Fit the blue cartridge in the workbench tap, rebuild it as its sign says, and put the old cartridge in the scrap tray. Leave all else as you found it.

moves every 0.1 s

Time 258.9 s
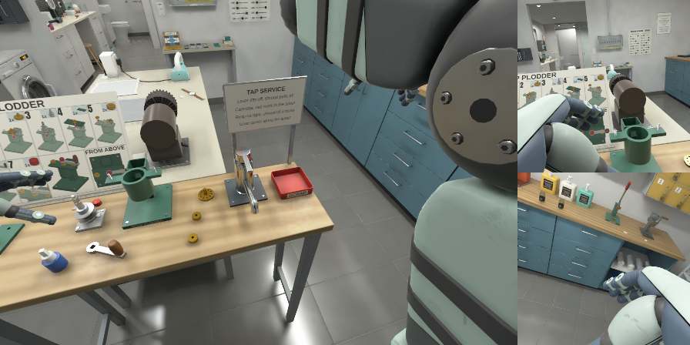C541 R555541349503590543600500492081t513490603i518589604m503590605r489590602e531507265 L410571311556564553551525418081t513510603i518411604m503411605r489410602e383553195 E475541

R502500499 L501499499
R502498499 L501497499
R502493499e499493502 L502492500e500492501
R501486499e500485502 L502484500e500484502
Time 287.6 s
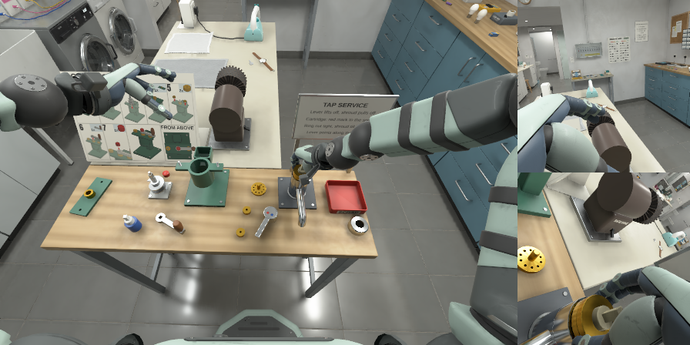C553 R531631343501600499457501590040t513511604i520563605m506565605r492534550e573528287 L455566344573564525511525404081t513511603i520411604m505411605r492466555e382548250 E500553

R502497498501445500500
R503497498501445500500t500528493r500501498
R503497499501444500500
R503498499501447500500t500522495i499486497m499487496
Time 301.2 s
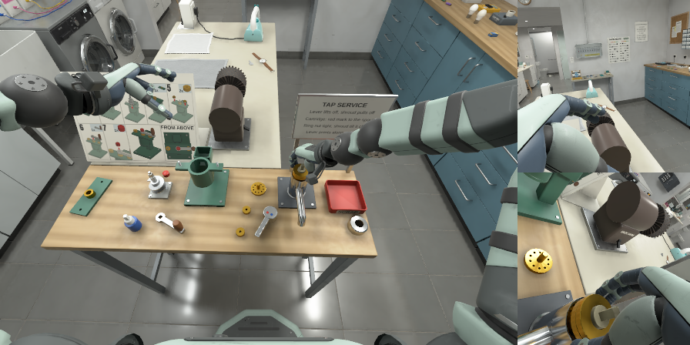C553 R531629343500600499455501589052t513507605i520571605m505572605r492534548e577529287 L455566344573564525511525404081t513511603i520411604m505411605r492466555e382548251 E500553

R499499501500552500500t500499500m500501500r500500503
R499499501499550500500t499502500i499497500m500498500r500499507
R500500500499552500500t499505500i499494500m500495500
R501500500500554500500m500495500r500500504
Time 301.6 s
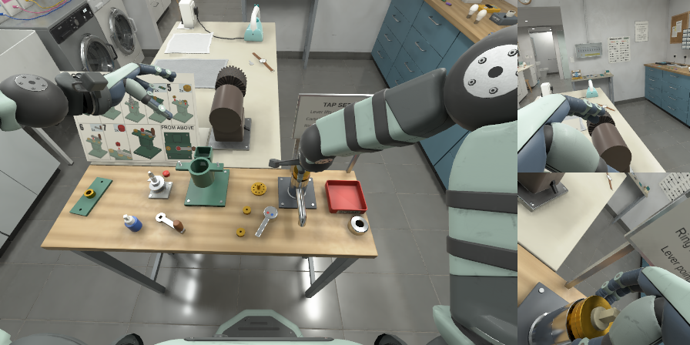C553 R532629344500600499531501595047t513509605i520567605m505569605r492533555e556527289 L455566344573564525511525404081t513511603i520411604m505411605r492466555e382548251 E500553

R501500500500555500500t500504500i500495500m500495500
R502500499500551500500t500499500i500501500m500498500
R502500498500531500500t501507499i500497500m500496499r500500499
R501500498500511500500t501515498i499493499m500493498r500500497
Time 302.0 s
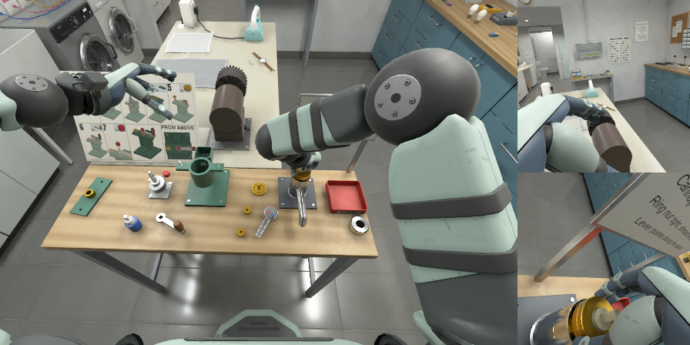C553 R532629344500600500579500562043t513511604i520566605m506568605r492534555e541533291 L456566344573564525511524404081t513511603i520411604m505411605r492466555e383548250 E500553

Rt501520496i499490498m499489497
R502499497500496500500t501518497r500500498
R501499498500475500500t501520496i499489498m499488497r500500498
R501499498500455500500r500500498
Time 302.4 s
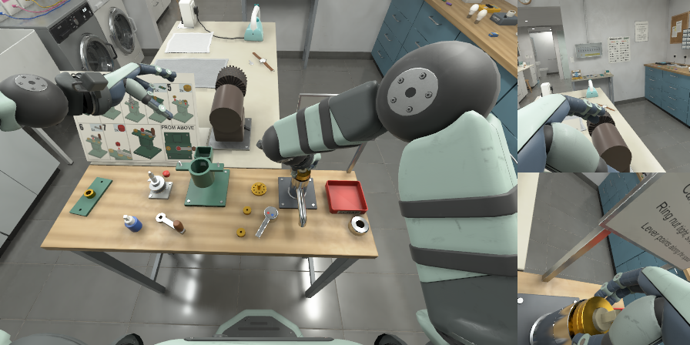C553 R532629344500600500569500573041t514512604i520564605m505567605r492534552e543531290 L456566344573564525511525404081t513511603i520411604m505411605r492466555e383548250 E500553

R501499497501446500500t499520497r500500498
R502499497501445501500i499490499r500500498
R502499498501447501500e559498494
R502499499501449500500t498520496r500501498
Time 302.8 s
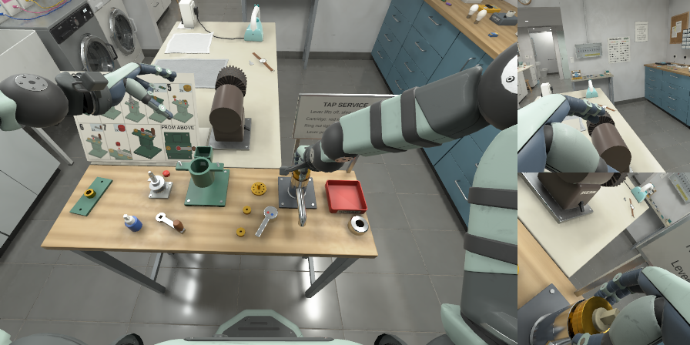C553 R531629343500600499486501599041t514512605i520564605m505567605r492534550e564526288 L456566344573564525511525404081t513511603i520411604m505411605r492466555e382548251 E500553

R503499499502448500500
R503499499502445500500
R504499500502444500500r500501499
R504500501502444500500
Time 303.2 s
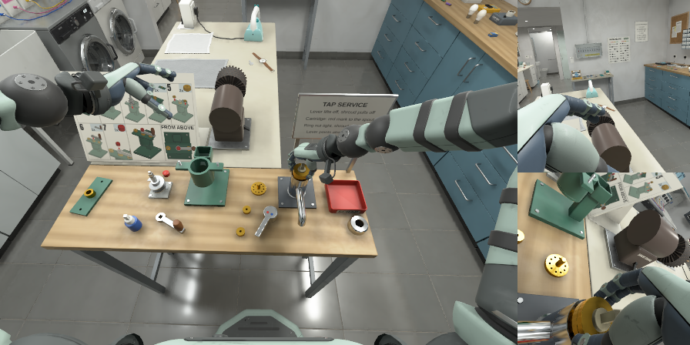C553 R531629343501600499418501558041t514512605i520564605m505567605r492535548e579531288 L455566344573564525511525404081t513511603i520411604m505411605r492466555e382548251 E500553

R503500501502444500500
R503500501502446500500t497517497i499492499m500491499r500501499
R503500501501464501500t499506500i500497500m500497500r500500499
Rt500499500i500501500m500501500r500499500
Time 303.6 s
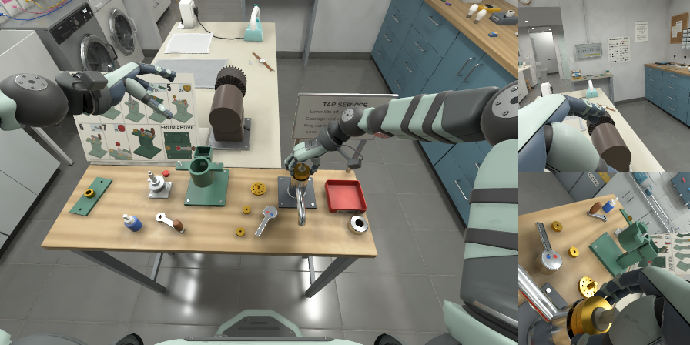C553 R532629343500600499400500501042t514511605i520565606m505567606r492536547e577539293 L455566344573564525511525404081t513511603i520411604m505411605r492466555e382548251 E500553

R501500501501517501500r500499501e509497495
R501499501500542500500
R501498499500552500500t500501500i499500500m500501500
R500498499500554501500t500498500i500502500m500503500
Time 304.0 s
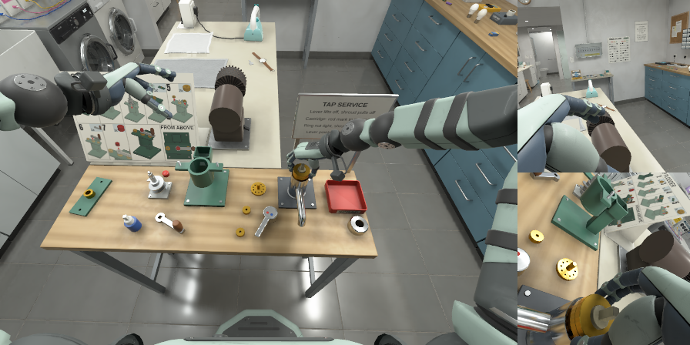C553 R531629343500600499412501548046t514509605i520567606m505568605r492535548e580533288 L455566344573564525511525404081t513511603i520411604m505411605r492466555e382548250 E500553

R499498500500555501500t500496500i499506500m500505500r500500502
R499499501500555500500t499497500r500499504
R499499501500553500500t499499500i500503500m500502500r500499505
R499499500499551500500m500499500r500499506
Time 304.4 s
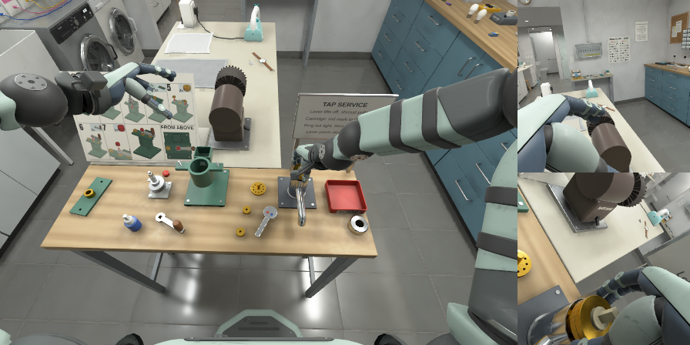C553 R531629344500600500475501597053t513506605i520572606m505573605r492534552e569527287 L455566344573564525511525404081t513511603i520411604m505411605r492466555e382548251 E500553

R500499500499551500500t499504500i500496500m500495500
R501499500500553500500i500496500r500500502
R501500500500555500500t500504500i500496500m500495500
R502500500499555500500t500504500i500496500m500495500
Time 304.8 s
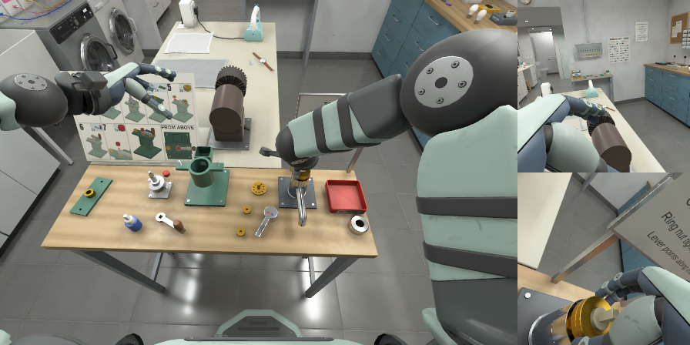C553 R532628344500600500560500580045t513510605i520568606m505568605r492534555e547528290 L455566344573564525511525404081t513511603i520411604m505411605r492466555e382548251 E500553

R502500499499540500500t500499500i500495500m501500500
R501500498500518500500i500495500m500501500
Rt500502500i500499500m500498500
Rt501510499i500496499m499494499r500500499
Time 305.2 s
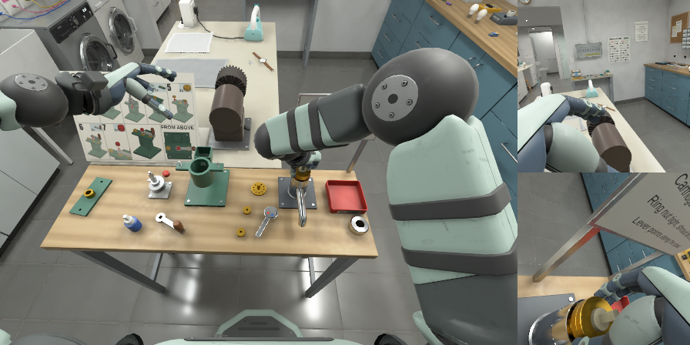C553 R532628344500600500579500561045t513510605i520566606m506568606r492534555e540533291 L456566344573564525511525404081t513511603i520411604m505411605r492466555e382548250 E500553

R501500498500484500500t501518497i499492498m500490497r500500497
R500500498500461500500t501520496i499490498m500489497e529486496
R500499498501449501500r500500498
R501499498501446501500t500520496i499489498m500488497r500500498
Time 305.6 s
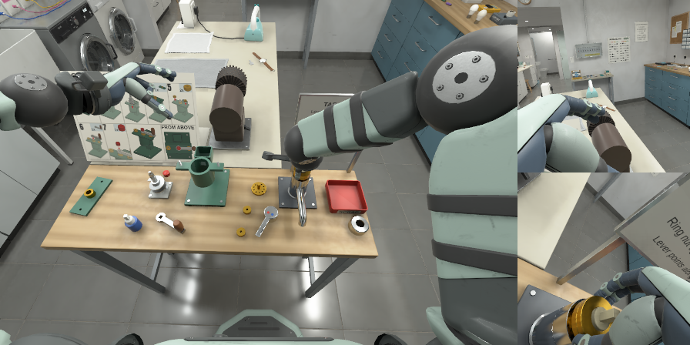C553 R532628344500600499532501595041t513512604i520565605m505567605r492534552e551528289 L456566344573564525511525404081t513511603i520411604m505411605r492466555e382548251 E500553

R501499498501447500500r500500498
R501499499501449500500r500500498
R501499499501449500500
R502499499501447500500m500489498r500500498
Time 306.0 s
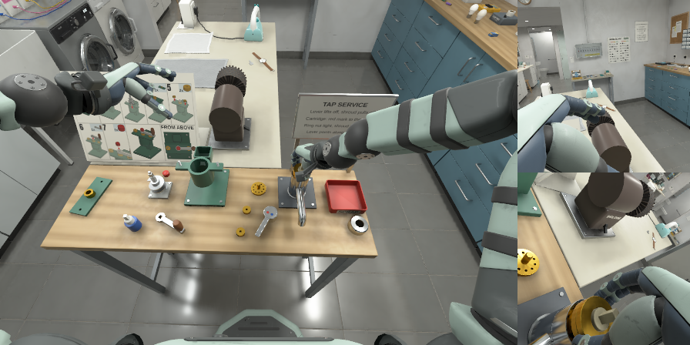C553 R531629343500600499456501590041t513512604i520564605m505566605r492534550e572527287 L455566344573564525511525404081t513511603i520411604m505411605r492466555e382548251 E500553

R502499499501445500500
R502500500501444500500e519521507
R503500500501444500500t499521496r500501498
R503500500501445500500
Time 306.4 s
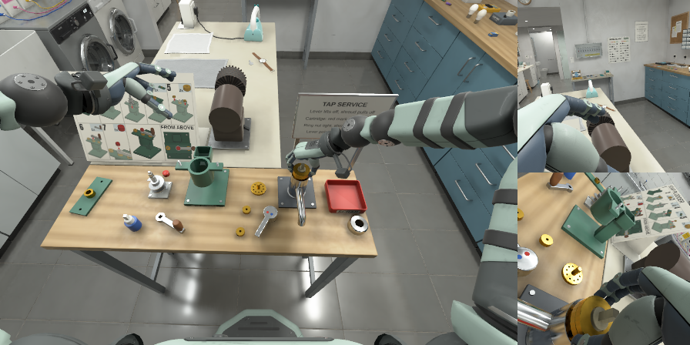C553 R531629343500600500407500537041t514511604i520564605m506566605r492534548e581535289 L455566344573564525511525404081t513511603i520411604m505411605r492466555e382548251 E500553

R503501500501457500500
R502501500500479500500
Rt498521496r500501500
hold
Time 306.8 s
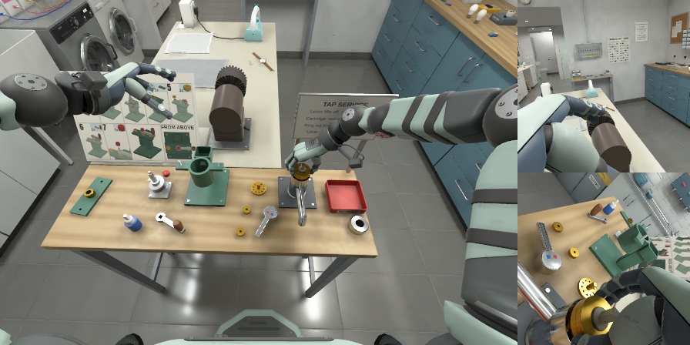C553 R532629343499600500400499499041t514511604i520564605m506566605r492535547e578539293 L455566344573564525511525404081t513511603i520411604m505411605r492466555e382548251 E500553

hold
R502500500500499499500t499511499i499495500m500495499
R502500500500502499500t501500500i500499500m500499500r500499500
R501499501499522500500t500499500i500501500m500501500
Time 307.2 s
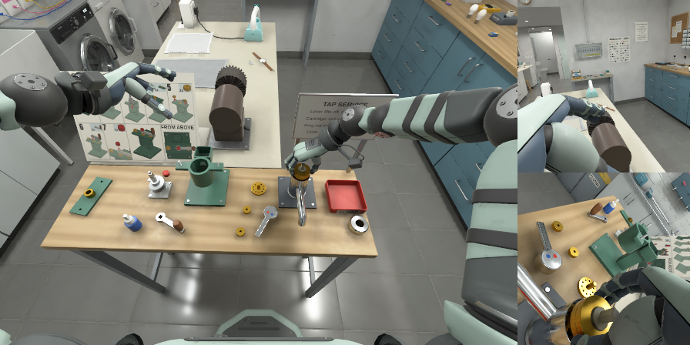C553 R532628343500600501400500504044t515510605i521565605m506567606r492535547e578539292 L455566344573564525511525404081t513511603i520411604m505411605r492466555e382548251 E500553

R500499501499544500500
R500499499499554500500t499500500m500501500
R500498499499555501500i500501500m500501500
R500498500500555501500t501496500i500505500m500504500
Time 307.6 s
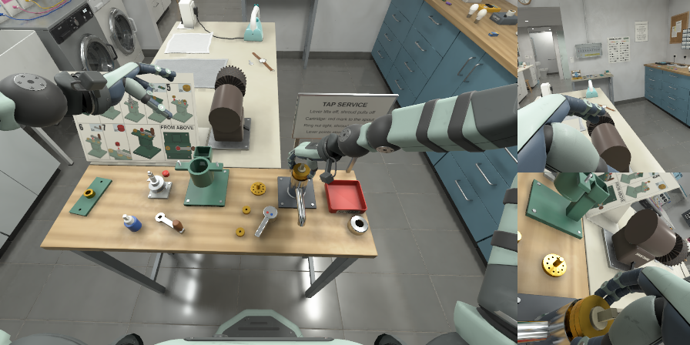C553 R531628343500600499433500574046t514509605i521567605m506569606r492535547e580531287 L455566344573564525511525404081t513511603i520411604m505411605r492466555e382548251 E500553

R500499500500554500500t500497500i499506500r500499504
R499500501499552500500t499498500i499504500e460489505
R499500501499551500500t499502500i499498500m499498500r500499507
R500500500499552500500t499506500i500495500m499495500
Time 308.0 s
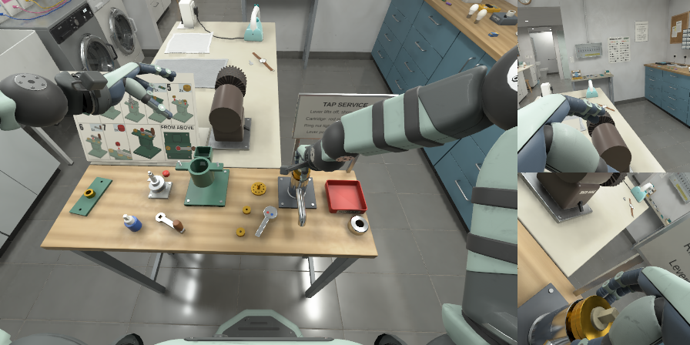C553 R532628344500600499505501600050t513507605i520570605m505570606r492533553e564526288 L455566344573564525511525404081t513511603i520411604m505411605r492466555e382548251 E500553

R500499500500554500500i500495500m500495500
R501499500500555500500t500505500i500495500m500495500
R502500500499554500500t500499500i500495500m500499500
R501501499499537500500t500501500i500499500m500498499
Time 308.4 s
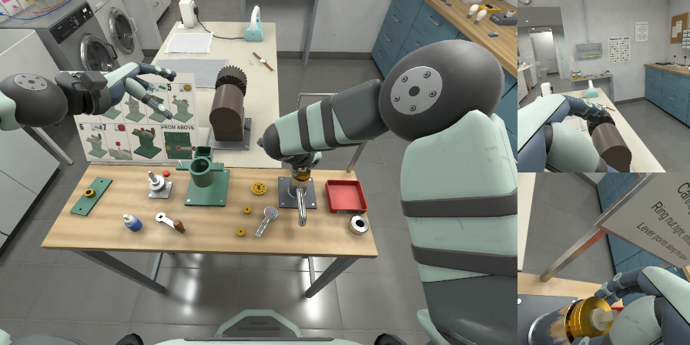C553 R532628344500600500570500572045t512510605i520566605m505568606r492533555e543531291 L455566344573564525511525404081t513511603i520411604m505411605r492466555e382548251 E500553

R501500498500515500500t501510499i500497499m500495498r500501499
R502500497500504500500t501517498i499493499m500490498r500500498
R501500497500500500500t501520496i499491498m499489497r500500497
R501499497500482500500i499491499
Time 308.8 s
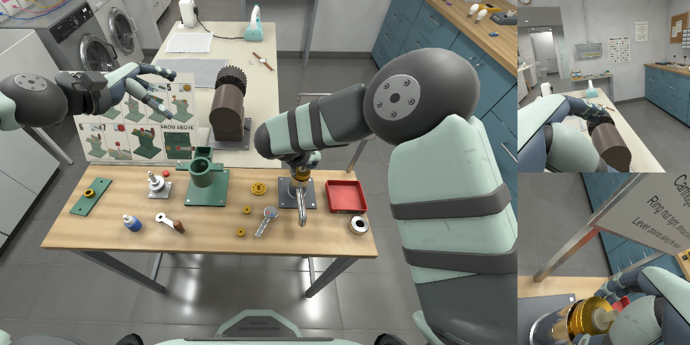C553 R532628344500600500579500561041t513512604i520565605m505568605r492534553e540533291 L456566344573564525511525404081t513511603i520411604m505411605r492466555e382548250 E500553

R501499498500459500500t501520496i499489498m500487497r500500498
R501499498500447500500t500519496r500500498
R501498497501445500500t499519496r500500498e552488494
R502498498501447501500
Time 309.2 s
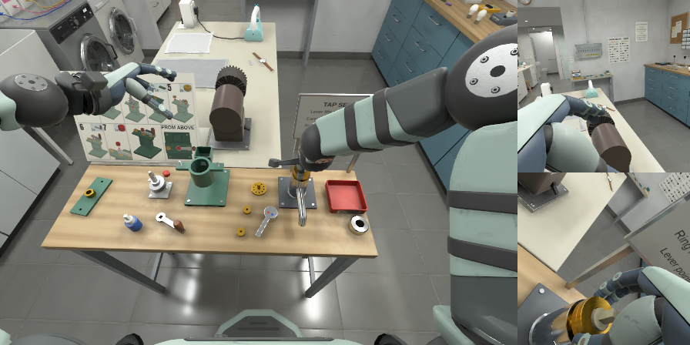C553 R532628344501600499521501598040t514513604i521564605m506567605r492534551e556526289 L456566344573564525511525404081t513511603i520411604m505411605r492466555e382548251 E500553

R502498499501448501500i498490499r500500498
R502497499502448500500
R503497499502446500500
R503497500502444500500t499521496m500489497r500501499
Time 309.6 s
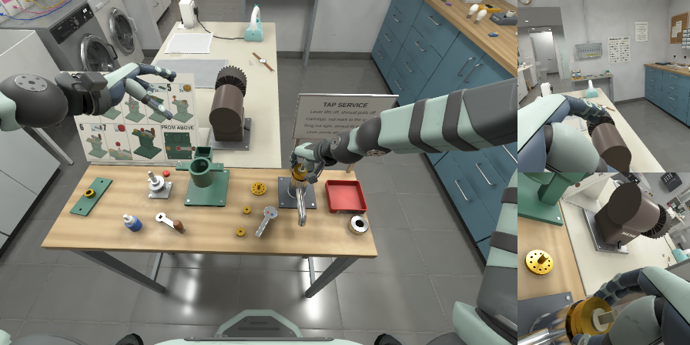C553 R531629343501600498437502578041t514512604i520564605m506566605r492534549e577529286 L455566344573564525511525404081t513511603i520411604m505411605r492466555e382548251 E500553

R503498500502444501500
R503498500502444501500
R503498501502444501500
R503498501502458500500t498521496i499491498r500501499
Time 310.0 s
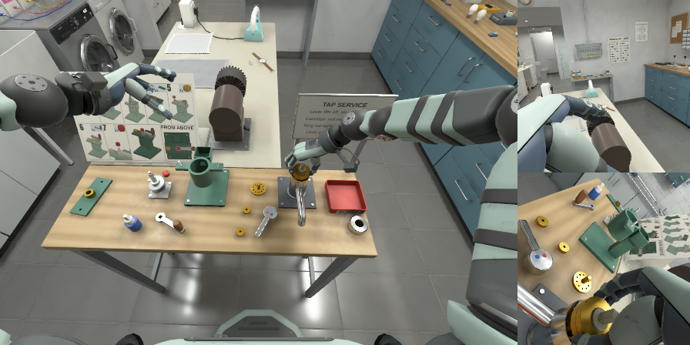C553 R531628343500600499400500508041t514512604i520564605m506567605r492535548e579537291 L455566344573564525511525404081t513511603i520411604m505411605r492466555e382548251 E500553

R502498501501480500500
R502498501
hold
hold
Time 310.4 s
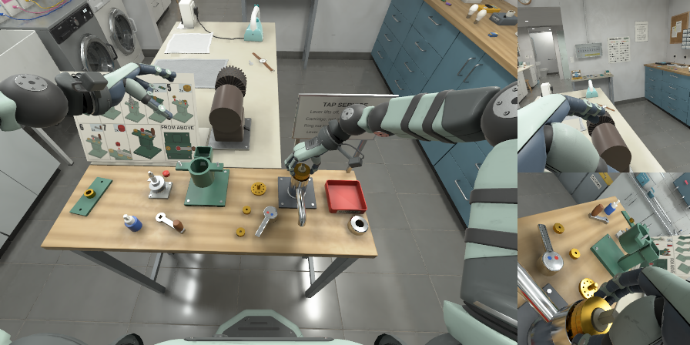C553 R532628343501600499400501499041t514512604i521564605m506567605r492536547e577539293 L455566344573564525511525404081t513511603i520411604m505411605r492466555e382548251 E500553

R502492501
R501483501
R501474502502500501500
R501469502t497519496r500501500
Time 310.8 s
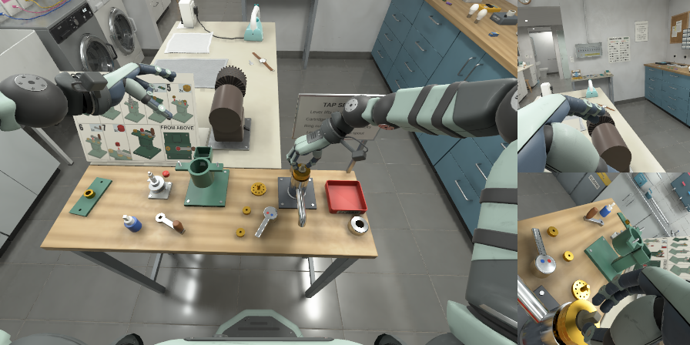C553 R532621343500600500400500499016t512529602i520556604m506557603r492536547e578535290 L455566344573564525511525404081t513511603i520411604m505411605r492466555e382548250 E500553

R503476495t502511497i499492499m499491499
R505482491t502507498i499493499
R507489490t501491504i501503502m500503503r500497508e509494492
R505496494t500492505i501503503m500502503
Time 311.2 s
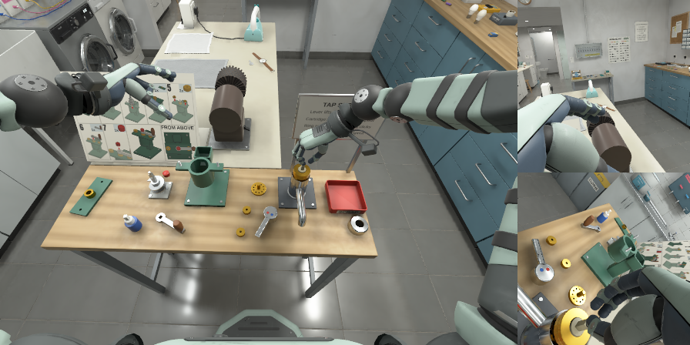C553 R534615340500600500400500499011t513530602i519553605m505554604r492534551e580531286 L455566344573564525511525404081t513511603i520411604m505411605r492466555e382548251 E500553

Rt499495504i501500502m500499502
Rt500502501i500495500m500496500
Rt500506500i500493500m500495500
Rt500506500i500494500m500495500
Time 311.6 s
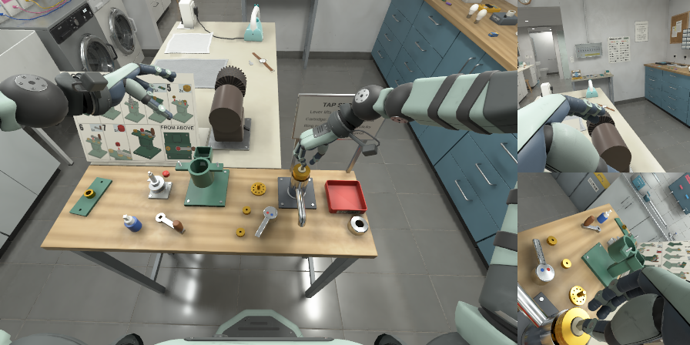C553 R534615340500600500400500499006t513531605i520549606m505550605r492533555e581530286 L455566344573564525511525404081t513511603i520411604m505411605r492466555e382548250 E500553

Rt500505500i500494500m500495500
R501499498500502500500t500501500i500497500m500499500
R500499500500519500500t500494500i500506500m500504500
R498499502500540501500t500489500i500511500m500508500
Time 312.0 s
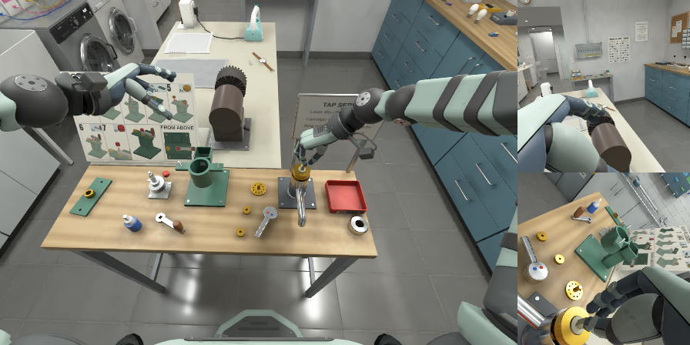C553 R533615341500600500402500519006t513530605i520548606m505550605r492533555e582529284 L455566344573564525511525404081t513511603i520411604m505411605r492466555e382548250 E500553

R497500503500552501500t500487500i500513500m500510500
R497500503499555500500t500488500i500512500m500511500
R497502503499555500500t500488500i500511500m500511500
R496503504500554500500t500489500i500511500m500511500
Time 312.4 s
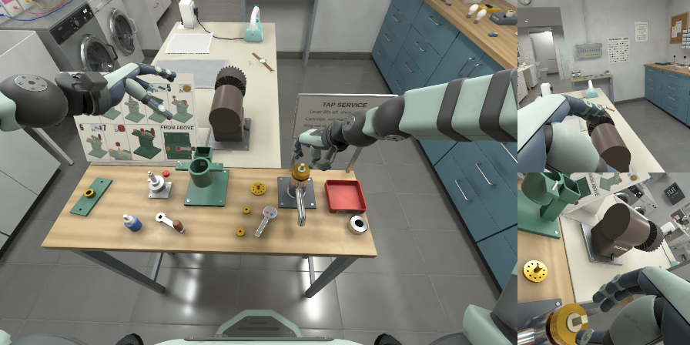C553 R532616342501600499448501585036t513515605i520564606m505563605r492533555e579522279 L455566344573564525511525404081t513511603i520411604m505411605r492466555e382548251 E500553

R497504503500554500500t500488500i500511500m500511500
R498505502500554501500m500508500
R499505501500555501500i500504499m500505500
R501506500499555500500i500502499
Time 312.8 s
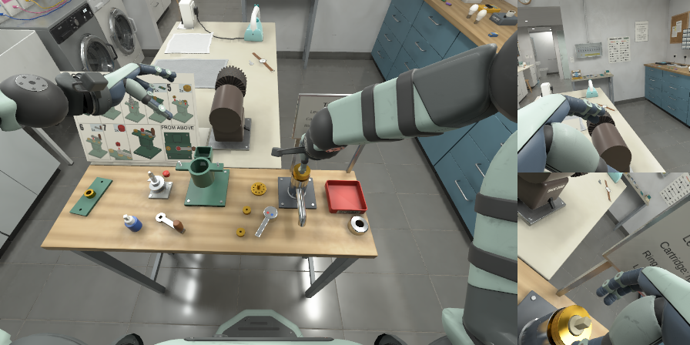C553 R532618344500600500527500596054t513506605i520573605m505573605r492533555e557518281 L455566344573564525511525404081t513511603i520411604m505411605r492466555e382548251 E500553

R502507500499555500500
R502508499500554500500
R502510498500537500500
R502512498500515500500
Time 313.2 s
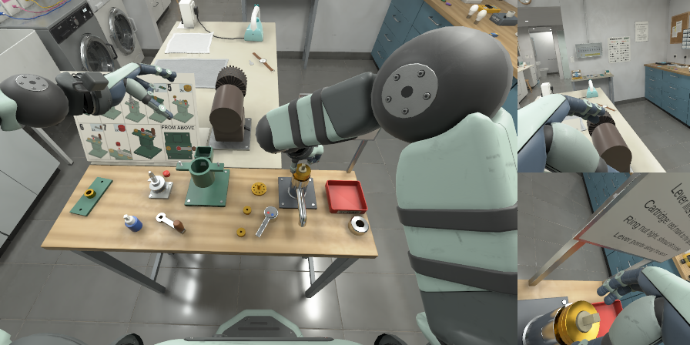C553 R532621343500600500578500563056t513505605i520574605m505573605r492533555e539527286 L456566344573564525511525404081t513511603i520411604m505411605r492466555e383548251 E500553

R503513499
R502512499t500499500i500498500m500499500
R501510498t500503500i500495500m500495500
R500508499i500494501
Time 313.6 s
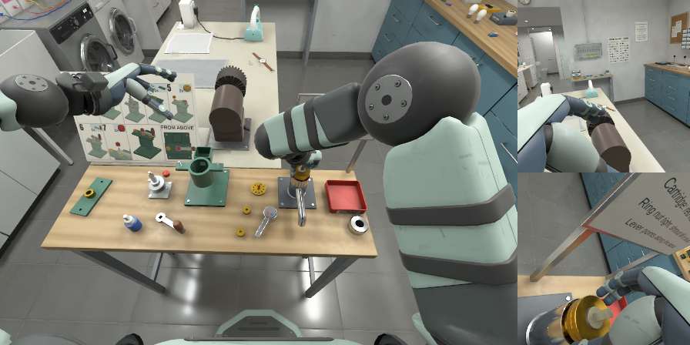C553 R532627343500600500580500561052t513506605i520570605m505571605r492533555e537531289 L456566344573564525511525404081t513511603i520411604m505411605r492466555e382548251 E500553

R500506499i500494501m500495500
R501503499t500503500i500495500m500495500
Rt500503500i500500499m501500500
R501501498m500501500
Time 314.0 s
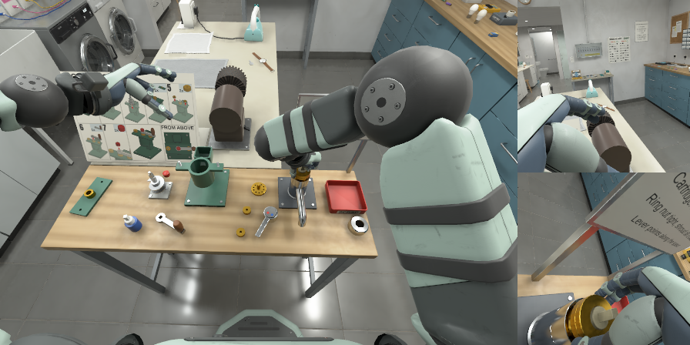C553 R532628344500600500580500561046t513510605i520567605m506569605r492533555e537532289 L455566344573564525511525404081t513511603i520411604m505411605r492466555e382548250 E500553

Rt500503500
Rt500504500
R501499499500498500500t500504500
R501499499500481500500t500501499i500498500m500498499
